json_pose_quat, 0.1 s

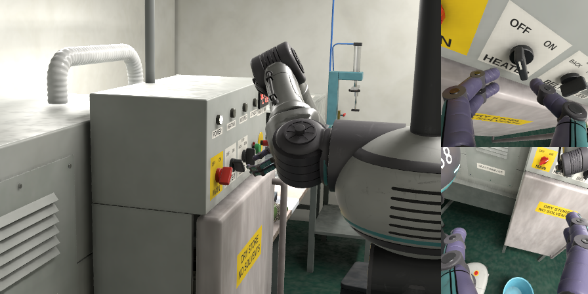R 232 -81 1274, -8 94 -34, 94 18 28, 83, tips 0 -50 96, 8 49 97, -8 49 97. L 396 353 1203, 24 90 -37, 88 -3 48, 26, tips 0 19 96, 8 -18 97, -8 -18 97. Camera -941 24 1512, 94 29 -19, 30 -96 2
{"right": {"position": [0.232, -0.081, 1.274], "rotation": [0.357, -0.457, -0.680, -0.448], "gripper": 0.083, "thumb": [0.000, -0.050, 0.096], "index": [0.008, 0.049, 0.097], "middle": [-0.008, 0.049, 0.097]}, "left": {"position": [0.396, 0.353, 1.203], "rotation": [0.211, -0.497, -0.663, -0.519], "gripper": 0.026, "thumb": [0.000, 0.019, 0.096], "index": [0.008, -0.018, 0.097], "middle": [-0.008, -0.018, 0.097]}}

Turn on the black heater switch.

{"left": {"position": [0.404, 0.360, 1.200], "rotation": [0.163, -0.452, -0.672, -0.564], "thumb": [0.000, 0.019, 0.095], "index": [0.008, -0.019, 0.097], "middle": [-0.008, -0.019, 0.097]}}
